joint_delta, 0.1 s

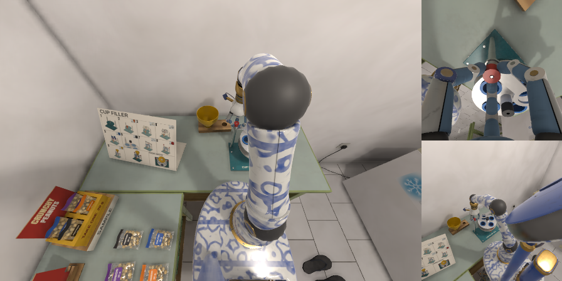R joints -31 19 -34 105 13 59 66, 483 26 224, 0 0 -100, 27 -96 -1, 20, tips 0 -18 145, 16 8 145, -15 9 145. Torso joints 589. Base. Camera 12 152 757, 57 0 -82, 1 -100 0

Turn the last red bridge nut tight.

R483502479499508503608485t500519490i472490483m523482483 B500500500
